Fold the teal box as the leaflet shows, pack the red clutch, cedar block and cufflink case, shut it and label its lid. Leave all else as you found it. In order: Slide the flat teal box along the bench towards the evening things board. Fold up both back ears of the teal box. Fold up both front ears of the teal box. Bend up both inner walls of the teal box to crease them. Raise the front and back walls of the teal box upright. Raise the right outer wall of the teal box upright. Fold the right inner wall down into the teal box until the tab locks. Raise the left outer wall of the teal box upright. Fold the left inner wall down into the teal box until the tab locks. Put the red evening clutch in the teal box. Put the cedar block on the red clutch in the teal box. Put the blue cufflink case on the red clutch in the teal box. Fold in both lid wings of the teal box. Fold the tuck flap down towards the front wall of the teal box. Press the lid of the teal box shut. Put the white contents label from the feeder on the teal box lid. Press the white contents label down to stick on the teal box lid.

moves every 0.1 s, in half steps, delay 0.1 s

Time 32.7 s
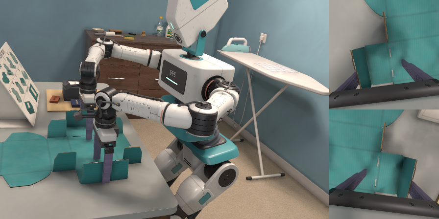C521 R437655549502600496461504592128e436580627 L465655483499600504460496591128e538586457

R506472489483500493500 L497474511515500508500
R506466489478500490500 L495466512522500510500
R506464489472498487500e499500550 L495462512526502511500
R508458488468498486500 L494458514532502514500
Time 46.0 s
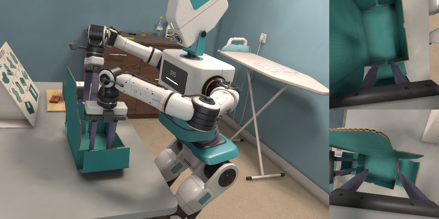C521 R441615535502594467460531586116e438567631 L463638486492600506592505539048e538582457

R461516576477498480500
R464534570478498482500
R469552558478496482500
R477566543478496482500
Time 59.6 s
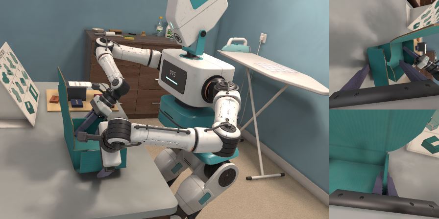C521 R428653539441577473459501591009e437579622 L463639479471570565472429564112e556597452

L493474517498494504500
L492476518497494506500
L486478518495490510500
L484480518494486514494
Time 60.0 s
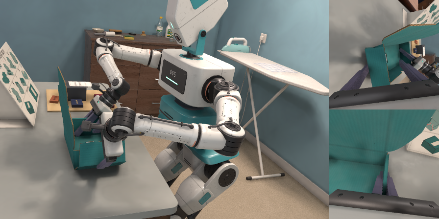C521 R428653539442577473459500591009e437579621 L461634483466571562471430565112e559595451

L482486519495484515500
L484492518495484515500
L485496519495484515495
L483496520495484515500
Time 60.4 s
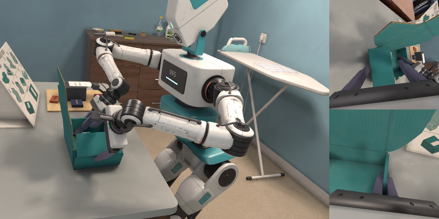C521 R428653539441577474460500592009e437579621 L458631487451569553471430565106e565594451

L485498519494486514494
L486502518491488511500
L490508509480490505494
L494516500472492499500
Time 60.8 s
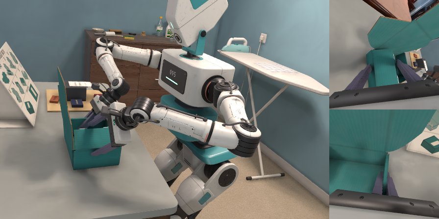C521 R428653539441577474460500592009e437579621 L455630490440567544471430566096e570594451

L496518493468492497494
L498520491463492495500e477482499
L496520493462494497494e469482501
L495520494462494497500
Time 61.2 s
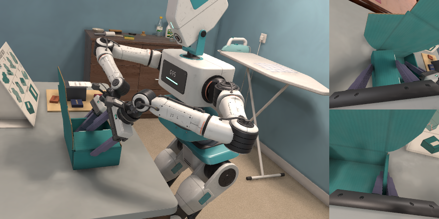C521 R428653539441576474460500592009e437579621 L454634490438576521465450579084e566591451

L493520495463494498494
L492524497463496498500
L493526498462498497500
L491528502462498497494
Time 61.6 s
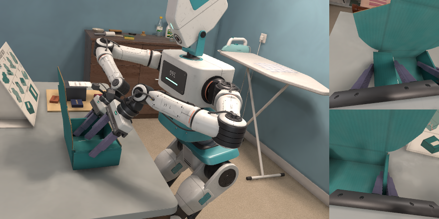C521 R428653539441576474460500592009e437579621 L453638489440580496461475589076e557589451

L491532502468498497500
L492534500476498497494
L493536490486498499500
L497536481497498500494
